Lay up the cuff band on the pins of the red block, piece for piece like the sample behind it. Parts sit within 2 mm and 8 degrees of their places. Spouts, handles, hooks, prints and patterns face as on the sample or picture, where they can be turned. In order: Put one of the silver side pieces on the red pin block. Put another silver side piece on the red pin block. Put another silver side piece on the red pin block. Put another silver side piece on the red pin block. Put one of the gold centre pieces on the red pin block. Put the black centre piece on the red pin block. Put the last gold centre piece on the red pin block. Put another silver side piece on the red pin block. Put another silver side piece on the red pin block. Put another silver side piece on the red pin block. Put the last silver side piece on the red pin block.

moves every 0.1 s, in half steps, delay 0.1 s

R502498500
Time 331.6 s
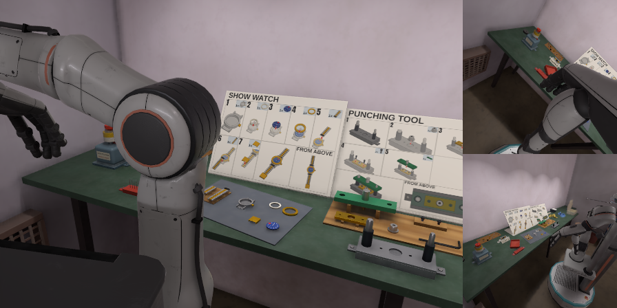C521 R389569415501600499520500598136t521485675i530648677m506649678r482650673l460647646e482529349

Ri499500500m500498500
Ri497500500m500473498r500485502l500497502
Ri494500500m501437479r501441491l502469509
Ri493500499m502424446r502417458l509424494
Rm503447440r503432425l510415454
Rm502479459r502471436l506449436
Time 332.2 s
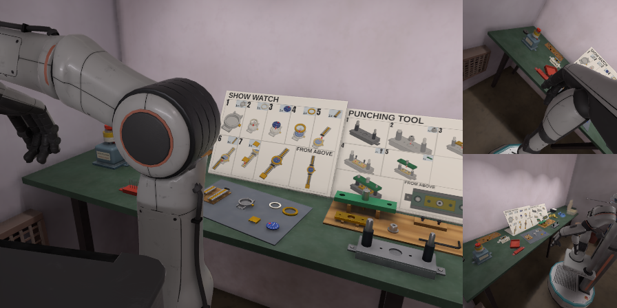C521 R388569415501600499520500598109t521484675i524647677m507582652r483586659l464606654e481529349

Rm501496485r501495468l501487452
Rm500499492r501500493l500501483
Ri500501500m500500494r501500497l501502492
R511500509500510500500t500506501i500496500m500500495r500501498
R523500523500526500500t500511501i500490500
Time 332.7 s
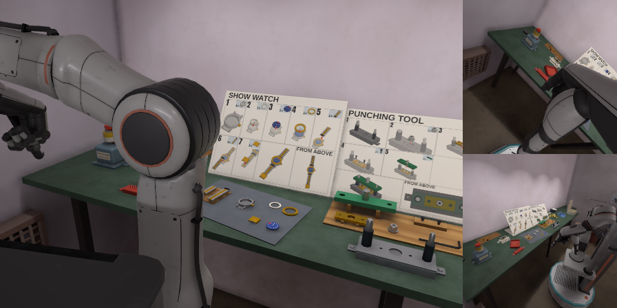C521 R388569415501600499520500598097t521484675i522643678m509562608r486556595l469555588e481529349

R544500541500536500500t500514501i500488500
R563500558500538500500t500513500i500489500
R580500569500540500500t500512500i500488500
R588502571500540500500t500512500i500489500
R594502565502540498500t500513500i500489500
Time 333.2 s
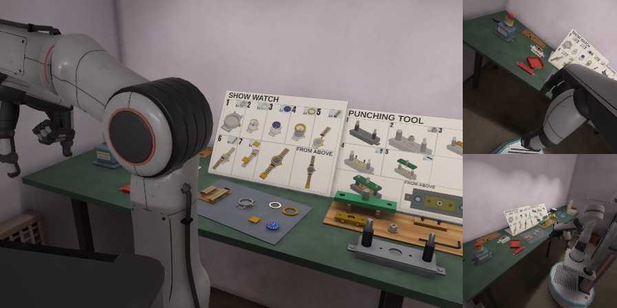C521 R401570427500600499549501587069t522504677i522626678m509562606r486557594l470556585e479529349

R598502558502540498500t499512500i499488494
R601502552502538498500t500509498i500488488
R605502548502538496500t500509493i501489481
R606502540502540496500t501510485i502490485
R610502536502540496500t501508485i502490492
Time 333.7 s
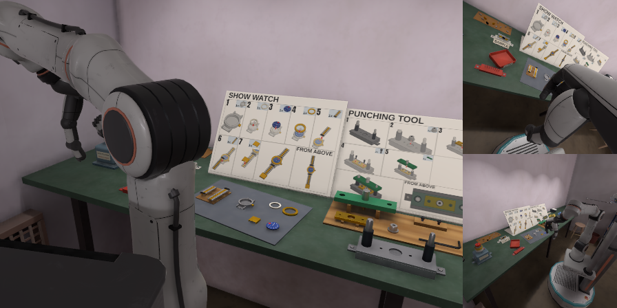C521 R427570442499600499576501565040t522522674i522604665m509562606r486557594l470556585e478529347

R614502527502540498500t500503492i502490498
R616502523500540498500t501506492i501490499
R615502515500540496500t501510495i501489500
R615502509500540496500t502510496i501495500
R616502503502540496500t501507499i500495500
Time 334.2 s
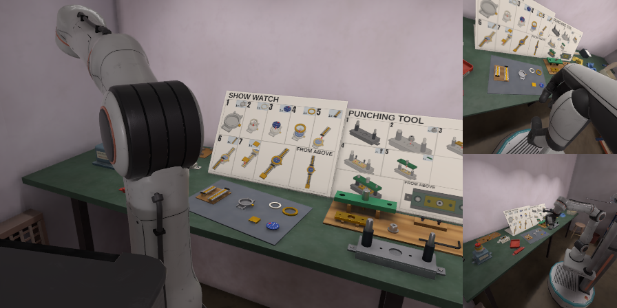C521 R456571450498600499594502533019t523535656i525588657m509561605r486557594l470556585e477529346

R618502499502540496500t501507499
R614502493500540496500t500509500i500497500
R617502487500540496500t500500499i501496498
R615502481500534496500t501506496i502490495m500500496r500500497l500500497
R611502478500524496500t500502500i499500500m500501500r500500501l500499500
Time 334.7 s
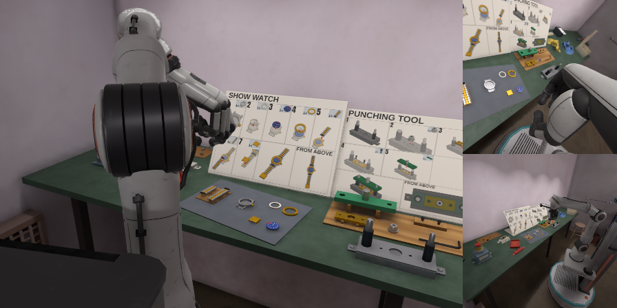C521 R484572449498600500600502500005t524547655i525584657m509561605r486557594l470556585e475529346

R611502472500516496500t500504501i499503502r500500501
R612500465t500503500i500499500m500500501r500501500l501500500
R610500460t500501500i500501500m500500501r500500501l501500500
R606502458
R603502452i500503501m499500501r500500501l500500501
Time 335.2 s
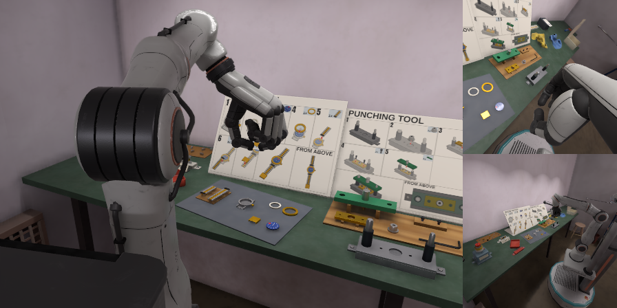C521 R517573441498600500599502484000t525551653i526580655m509562604r486557593l470555584e472529340

R603500446i500501501m500500501
R601500442
R595500440
R592500435
R590500429
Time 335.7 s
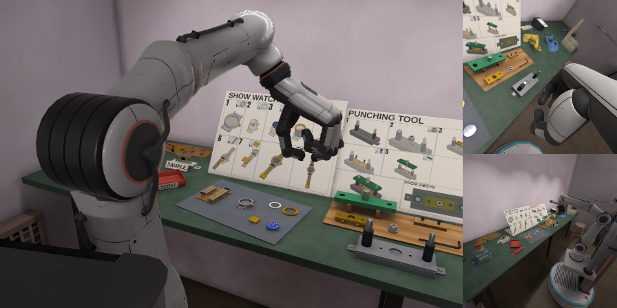C521 R543574427498600501599502484001t525550654i526583657m509562606r486557594l470555585e466530336

R586500425
R586500421
R579500419
R575500414498500494500
R571500410
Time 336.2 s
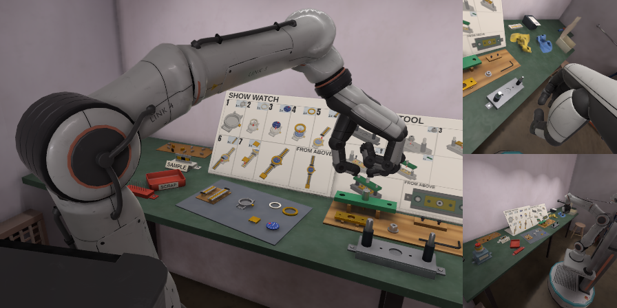C521 R566574407498600501599502484001t525550654i526583657m509562606r486557594l470555585e459531338

R565500406498502496500
R560498402
R555498405
R545500411
R536500422
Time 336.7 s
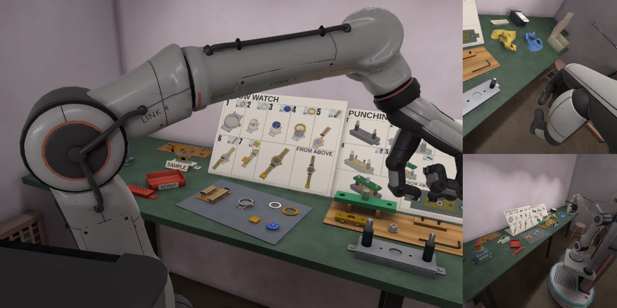C521 R583574382498600501599502484001t525550654i526583657m509562606r486557594l470555585e456531345

R525498440
R516498457
R509498475
R504500492
R500500498
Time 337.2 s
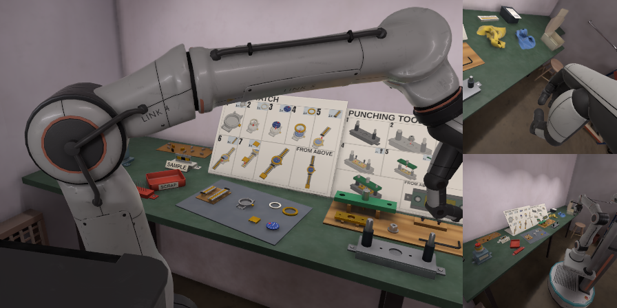C521 R589574367499600501599501484001t525550654i526583657m509562606r486557594l470555585e456530348

hold
hold
hold
hold
B504501505
B510504513
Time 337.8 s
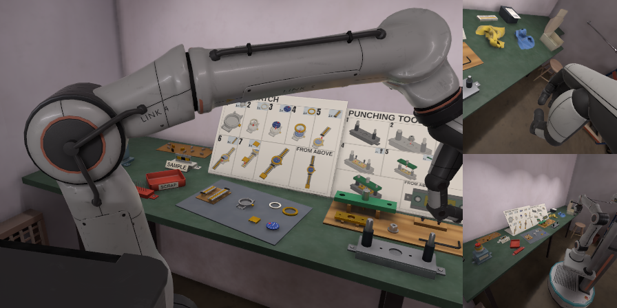C521 R589574367500600500599500484001t525550654i526583657m509562606r486557594l470555585e456530348

B518507522
B524509530
B530511539
B535514546
B541517554
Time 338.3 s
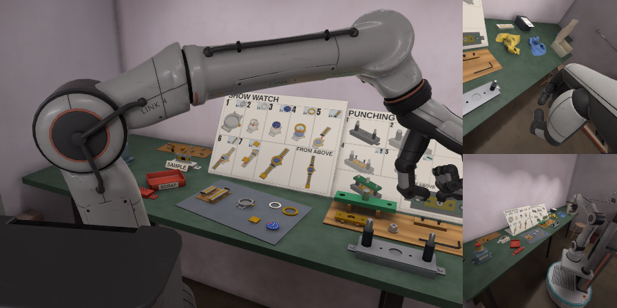C521 R584574388500600501600500493001t525550654i526583657m509562606r486557594l470555585e453530358

B546518559
B551521567
B554523571
B556524574
B558525577
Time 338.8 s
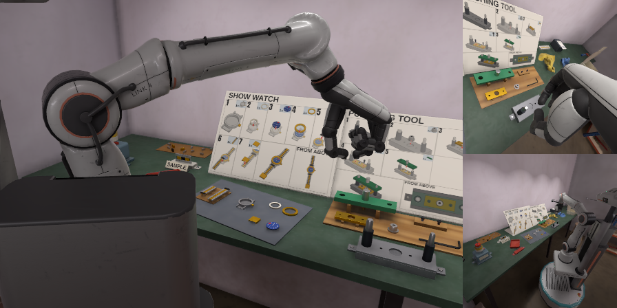C521 R563574440499600500599501516001t525550654i526583657m509562606r486557594l470555585e442530380

B561526582
B563527583
B564527584
B562527581
B562527583
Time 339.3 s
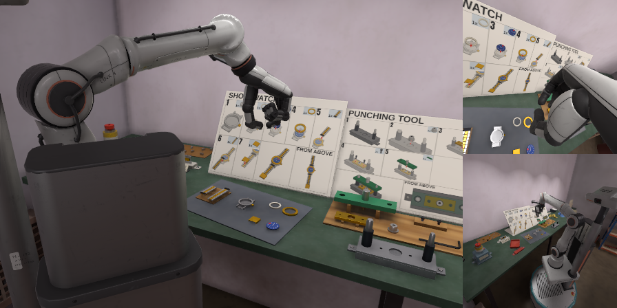C521 R518574497500600500590501544001t525550654i526583657m509562606r486557594l470555585e421530404

B559526579
B556524575
B554523572
B550520564
B546518561
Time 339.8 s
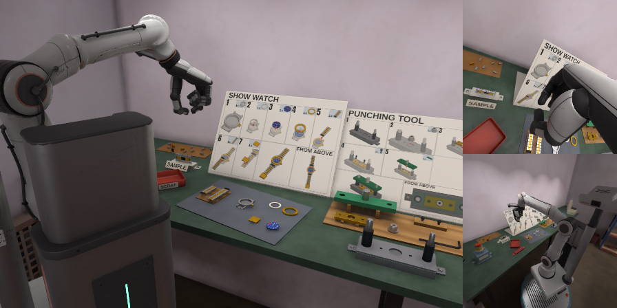C521 R460574536500600500573500568001t525550654i526583657m509562606r486557594l470555585e394530419

B540516553
B535514547
B530512539
B524509530
B517506522
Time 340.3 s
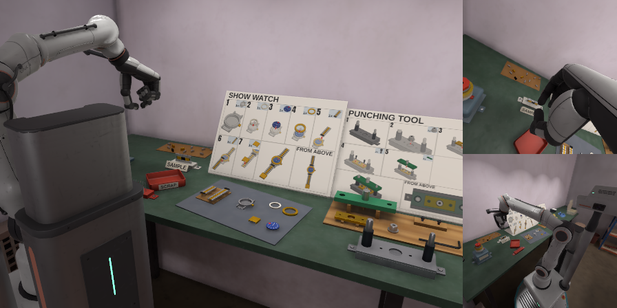C521 R417574553500600500558500581001t525550654i526583657m509562606r486557594l470555585e375530425

B511503514
hold
hold
hold
hold
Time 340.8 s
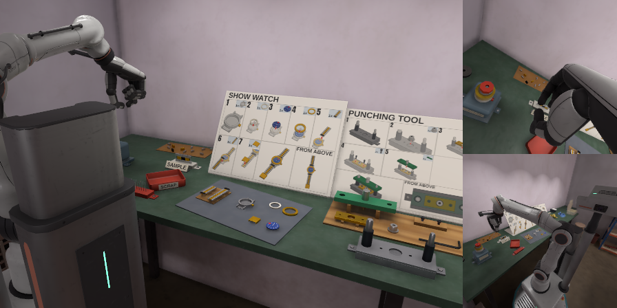C521 R406574555500600500555500584001t525550654i526583657m509562606r486557594l470555585e370530426

hold
R500500500
R500510500e500510500
R498526500e500526500
R498540500e500538500
R500550500e500542498
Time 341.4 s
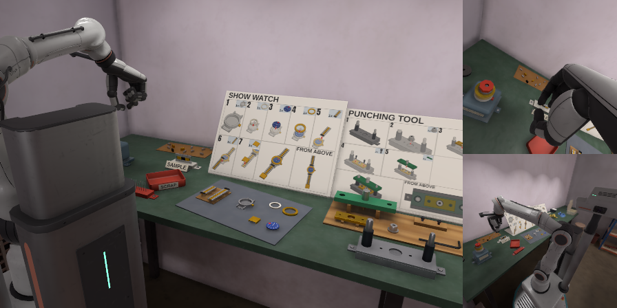C521 R407577555500600500555500584001t525550654i526583657m509562606r486557594l470555585e370533426

R500548498e500542498
R500544498e500542498
R500538500e500540500
R498540500e500540500
R498538500e500540500
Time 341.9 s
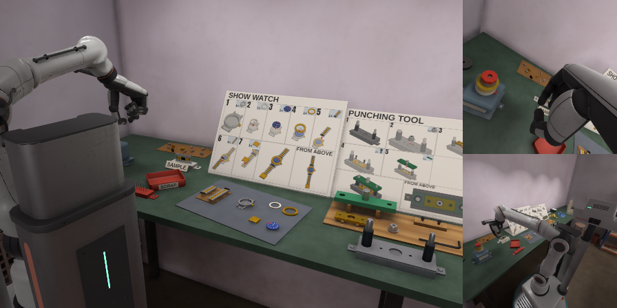C521 R407590555499600500555500584001t525550654i526583657m509562606r486557594l470555585e370544426

R500532500e500540502
R500522500e500536504
hold
hold
hold
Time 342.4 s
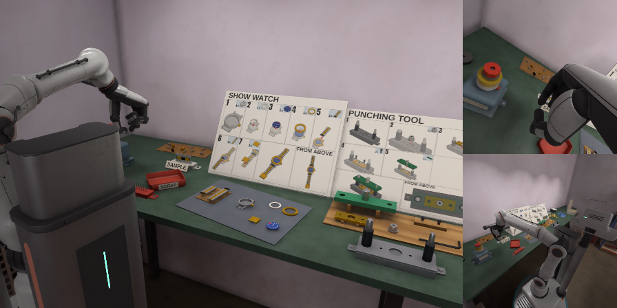C521 R407597555499600500555500584001t525550654i526583657m509562606r486557594l470555585e370553426

hold
hold
R511500511502516500500
R521500525504532502500
R530502538504538502500
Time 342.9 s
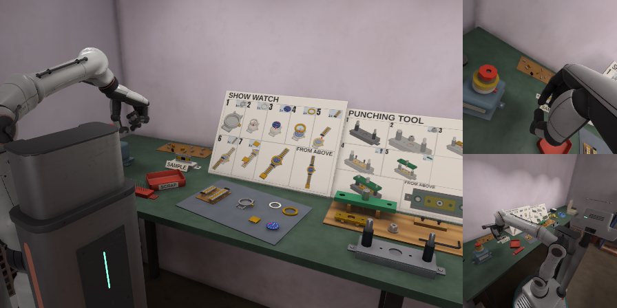C521 R408597557499600501561500579001t525550654i526583657m509562606r486557594l470555585e370553427

R537504544504538500500
R541506548504538500500
R539506548504538500500
R541508550506538500500
R539512548506538500500
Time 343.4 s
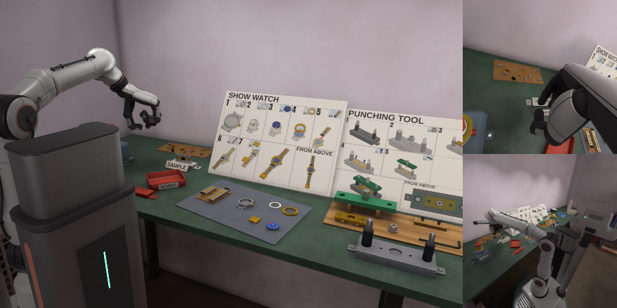C521 R419598569499600505585498552001t525550654i526583657m509562606r486557594l470555585e374551442

R539514548504540500500
R539516546504538500500
R537520546504536500500
R539522546506538500500
R537526544506538500500
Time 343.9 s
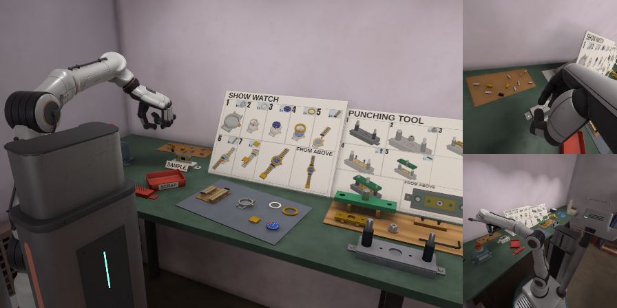C521 R429602582501600509598497519001t525550654i526583657m509562606r486557594l470555585e378553462

R536528542504538500500
R534532540504538500500
R532536538504538500500
R530540536504538500500
R528544532504538500500
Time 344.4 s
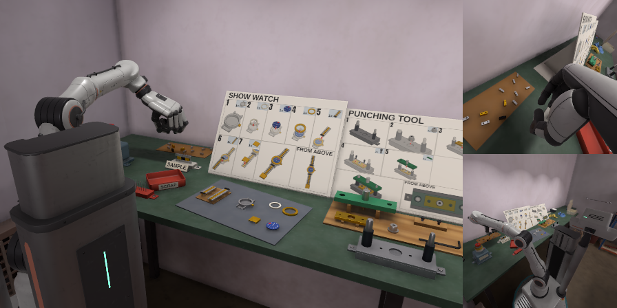C521 R439611594505599512598498481001t525550654i526583657m509562606r486557594l470555585e382561484

R524548529504536500500
R522550527506536500500
R517552523506538500500
R515550517504534502500
R511540513502520502500
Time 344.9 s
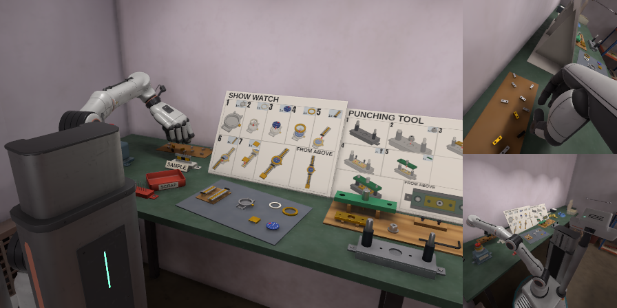C521 R446625602509599514586499448001t525550654i526583657m509562606r486557594l470555585e387576503

R506530508
R502512502
hold
hold
hold
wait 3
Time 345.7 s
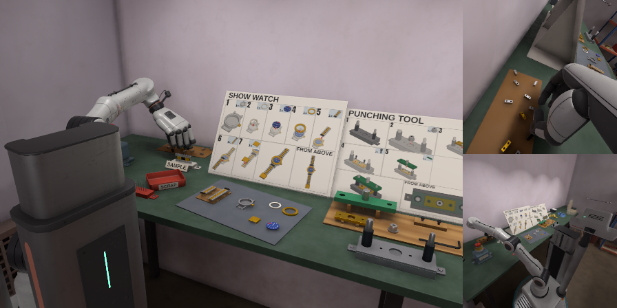C521 R447630603510598514582500443001t525550654i526583657m509562606r486557594l470555585e388581508

hold
R504504502
R508510506500498498500t500503501i500497500
R508516506t500502500i500498499m500500499r500500499l500500499
R504514504t500504499i500496498m500500496r500500496l500501497
R502508500t500500499i500499500m499500500r500500499l501500500
R500502500t500502499i500498499m500500499r500500499l501500500
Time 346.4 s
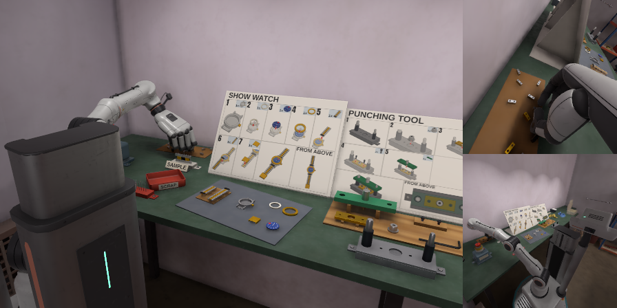C521 R449633605510598514583499444000t525553654i526581656m509562604r486557593l469556584e389582509

Rt500500501i500501501m500500502r500500502l500500502
Rt500501501i500498501l500500501
Rt499503501i500496501
Rt499504500i500495500
Rt500504500i501495499
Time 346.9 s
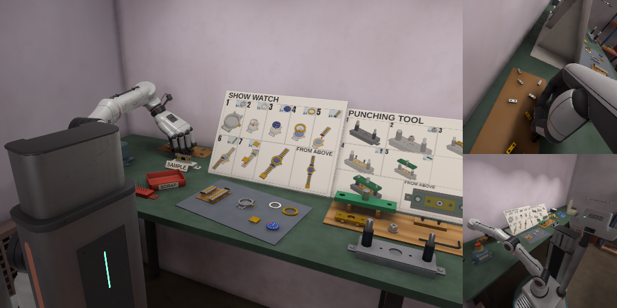C521 R449634605510598514583499444000t524555655i526578657m509562605r486557594l470556585e389582509

Rt500500499i500498499
Rt501502498i501496497m500500499r500500498l501500498
Rt501505497i501494496m500500495r500500496l501500496
Rt501506497r500500496
Rm500500495r500500496l501501496
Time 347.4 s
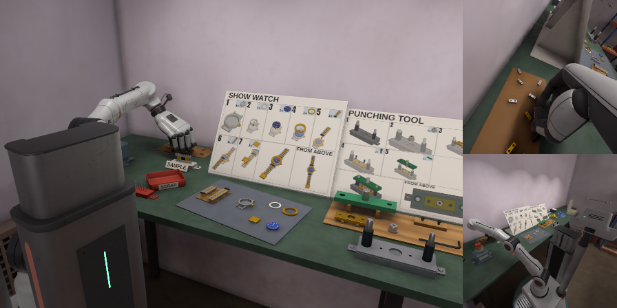C521 R449634605510598514583499444000t524555655i526577657m509562602r486557591l470556582e389582509

R500496498m500500496r500500496l501501496
R500482498500498500500m500500496r500500496
R498464494500494500500m500500496r500501496l500501497
R497442484500482500500m500500496r500501496l500501497
R496428472500470500500m500500496r499501496l500501497
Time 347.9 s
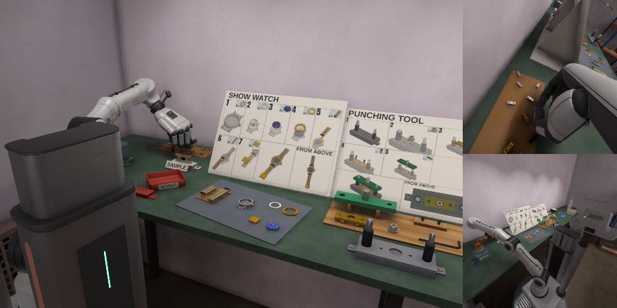C521 R449629604510598515585499447000t524555655i526577657m509562595r486557585l470557576e389582509

R493434456500468500500m500500496r499501497l500501497
R489448441500468500500
R486466431502468500500m500502498r500502498l500501498
R484478423502466500500
R483488417500466500500
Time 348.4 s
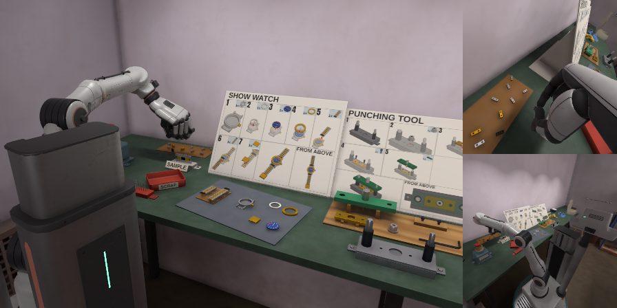C521 R446615590505598517597500475000t524555655i526577657m509563590r486559580l469559573e385562486

R483494411500464500500m500501499r499502499
R483498411498464500500
R483498407498462500500
R483498409500462500500
R483498409500462500500
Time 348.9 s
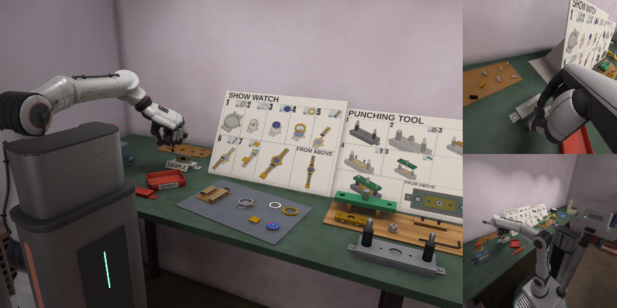C521 R441615567498598518599500511000t524555655i526577657m509564589r485561579l469559572e377552452

R483498411498464500500
R483498409498462500500
R483498409498462500500
R483498411498464500500
R483498411498464498500
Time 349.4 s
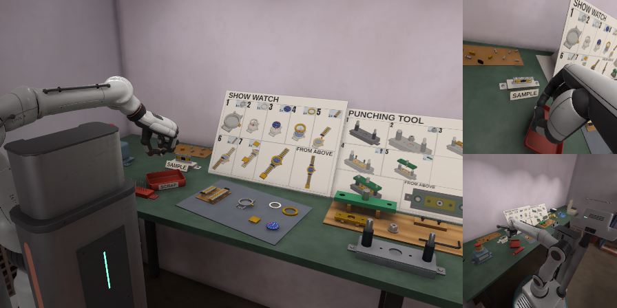C521 R436615542492598516589500545000t524555655i526577657m509564589r485561579l469559572e364554425

R483500413498462500500
R485502413498462500500
R485506417498464500500
R484512423496466500500
R486516431496466502500
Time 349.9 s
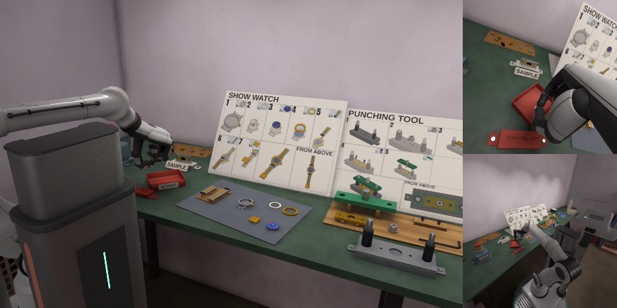C521 R431616519488598513569498572000t524555655i526577657m509564589r485561579l469559572e344561415

R489518443496468502500
R494518462498480502500
R495518476
hold
hold
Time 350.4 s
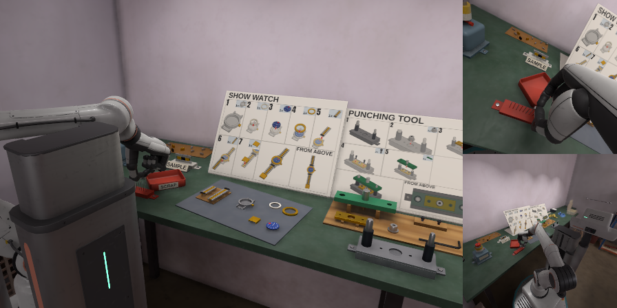C521 R429620507486598511555499584000t524555655i526577657m509564589r485561579l469559572e333564421

hold
hold
R500500500
hold
R500504502498498500500
R500506504498496500500
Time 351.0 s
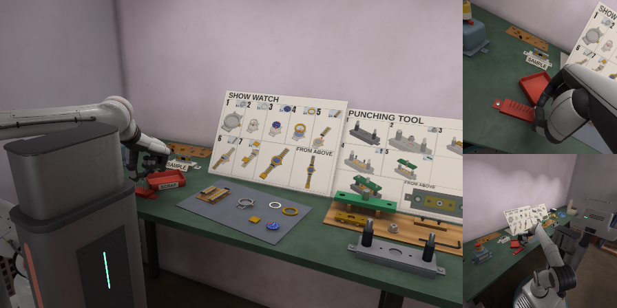C521 R429620507485598510555500584000t524555655i526577657m509564589r485561579l469559572e333564421

R500508504500496500500
R500508504
R500508504
R502508504
R502510502
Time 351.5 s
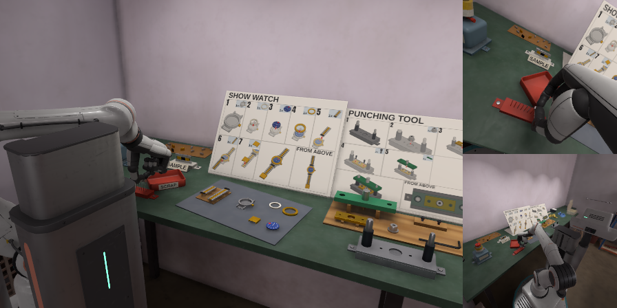C521 R429622508485598509553500585000t524555655i526577657m509564589r485561579l469559572e335563422

R500510500
R498510500
R500510500
R500512500
R500512500
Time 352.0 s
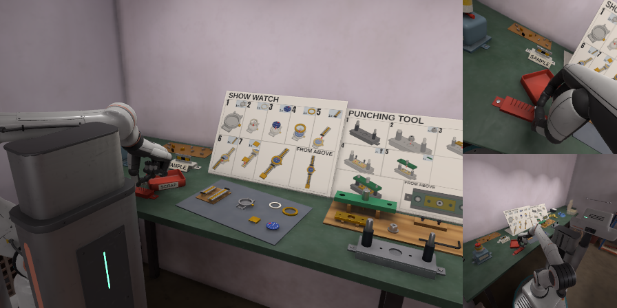C521 R429625508485598509553500585000t524555655i526577657m509564589r485561579l469559572e335563422

R500512500
R500512500
R500512500
R500510500
R498510500
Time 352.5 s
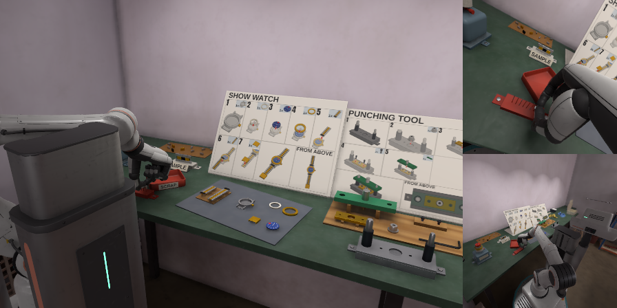C521 R429628508485598509553500585000t524555655i526577657m509564589r485561579l469559572e335563422

R498512500i501495498
Rt500503499i500498499
R500502500t500499500i500500499
Ri500501500
Rt500497500i500502500
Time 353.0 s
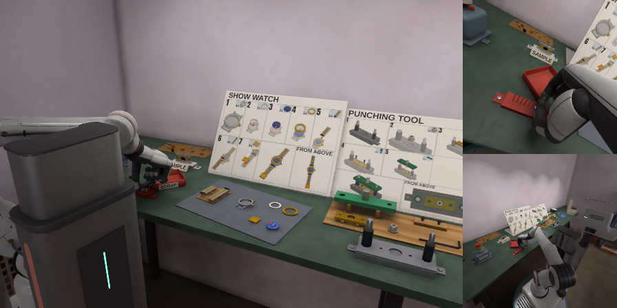C521 R429630508485598509553500585000t524555654i526577657m509564589r485561579l469559572e335563422

R500498500t500497500i500503500
Rt500495500i499505500
Rt500497500i499505500m500499503r500499502l500499502
Rm500499508
Ri500501500r501496505l501496504
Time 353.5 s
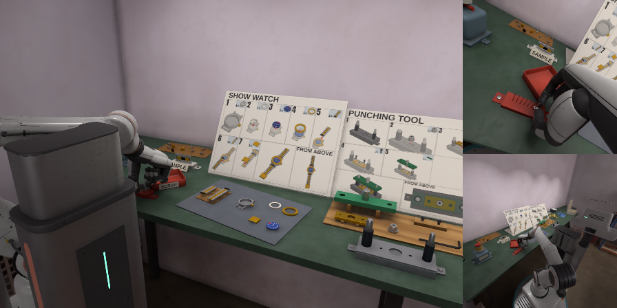C521 R429630508485598509553500585002t524550655i525583657m509564591r485560581l468559573e335563422

R500502504m500500503r501497504l501497504
Rm500499502r500499503l501499503
Rr499501502
R498500500l501501502
Rr500501502
R498496500r500500501
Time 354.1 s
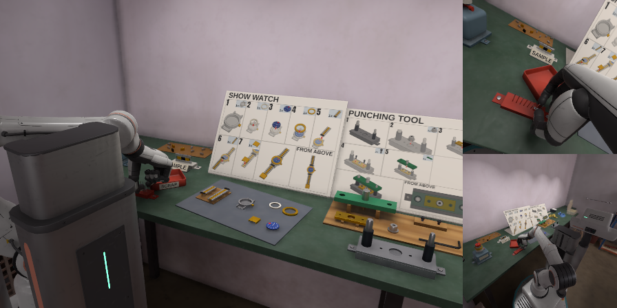C521 R429630509485598509553500585002t524550655i526583656m510562597r486558586l469556578e335563422

R500480500
R502458506500496498500m500500503r500499502l500500501
R505436520500490498500r500500503l500500502
R510432541498484496500m499500503r500500503l501499503
R518448573498474492500m499500503r500500503l501499503
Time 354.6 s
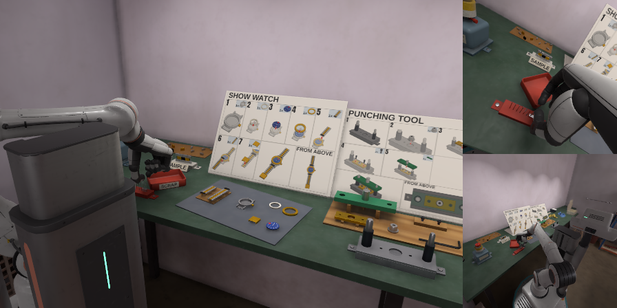C521 R430620511486599509549499587002t524550655i526583657m510562600r486558589l469556581e337562422

R526474597497468490500m500500503r500500503
R530490610499466490500m500500503r500500503l500500502
R530498610499466490500m500500503
R528500611501464490500
R529500613501464490500
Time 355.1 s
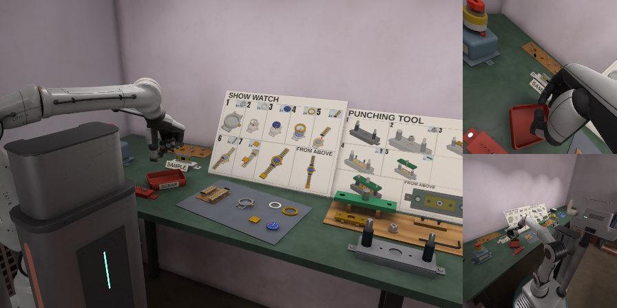C521 R438614537493600501521500598002t524550655i526584657m509561604r486558594l469555584e361553432

R529502613501464488500
R528502611501464488500
R528500609501462488500
R530500606501462490500
R528502609501464490500
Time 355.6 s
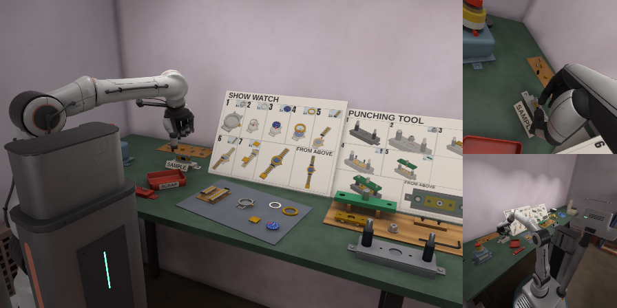C521 R446614566503600499485502599002t524550655i526584657m509561605r486558594l469555584e384552455

R528504607501464490500
R526508601501466488500
R525512593501468490500
R523522585501470490500
R523536579502472492500
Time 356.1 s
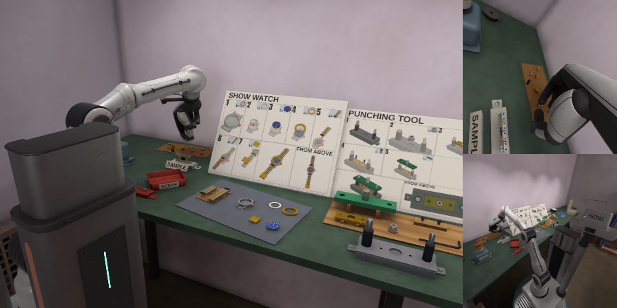C521 R455616593513599500455506589002t524550655i526584657m509561605r486558594l469555584e403565482

R516546565502472492500
R513554549501470490500
R508550534500474492500
R505538520500486496500
R502522508
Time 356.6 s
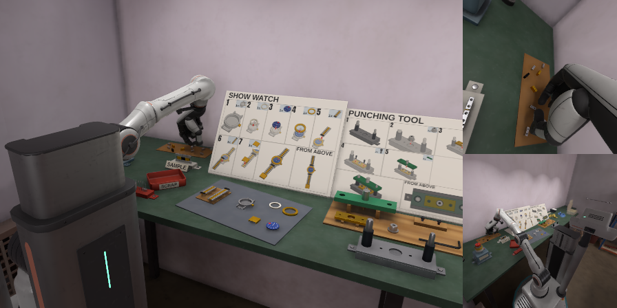C521 R459629608519598503435510575002t524550655i526584657m509561605r486558594l469555584e414585501

R500506502
hold
hold
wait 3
R498498496
hold
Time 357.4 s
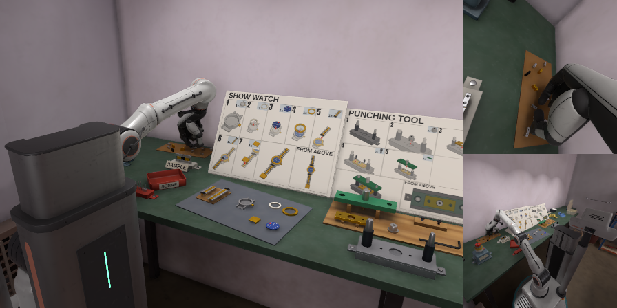C521 R459631608520598504435510575002t524550655i526584657m509561605r486558594l469555584e415587502

hold
hold
R494504498
R492508498500498500500t500503500i500497500
R492510498t500502499i500498499
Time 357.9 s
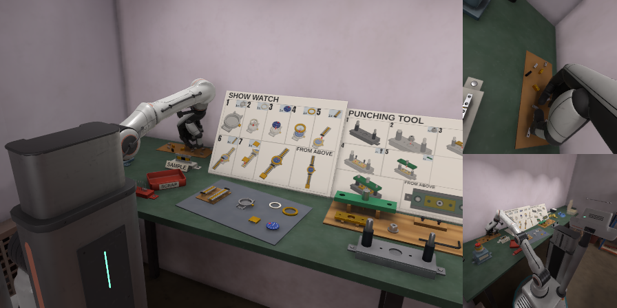C521 R459631608520598504435510575002t524550655i526584657m509561605r486558594l469555584e414586501

R496512498t501504498i501496498m500500497r500500497l501501498
Rt500499500i500499500m500500501r500499500l501500500
R498502500t500501500i500498500m500501500r500500499l501500500
Rt500503499i500496498m500501497r500500496l500500497
Rt500503501i500496501m500500501r500500501l500500501
